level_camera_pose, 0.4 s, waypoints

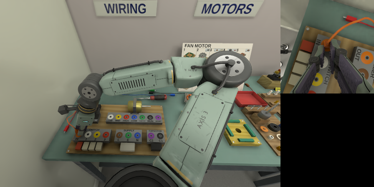R -256 443 239, -44 89 -12, -28 0 96, 10. Base. Camera 504, 0 69 73, 100 0 0
R436611310456589488472500596010 B500500500

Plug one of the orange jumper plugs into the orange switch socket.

R436614310457589488472500596000
